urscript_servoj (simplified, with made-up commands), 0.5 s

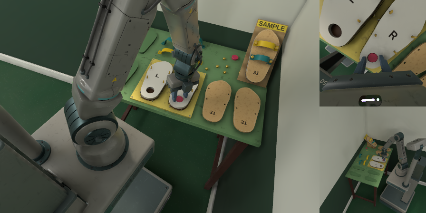R joints 31 22 16 135 -14 25 -59, 392 -96 43, 0 0 -100, 84 -54 0, 39. Torso joints 479. Base. Camera -94 -294 700, 50 29 -82, 55 -84 3
servoj([0.5389, 0.3770, 0.2871, 2.3639, -0.2510, 0.4292, -1.0382])
rq_move(164)
set_torso([0.479])
set_base([0.000, 0.000, 0.0000])

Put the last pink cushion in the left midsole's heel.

servoj([0.4374, 0.3569, 0.2155, 2.2260, -0.2103, 0.5395, -0.7735])
rq_move(150)
set_base([0.000, 0.000, 0.0001])
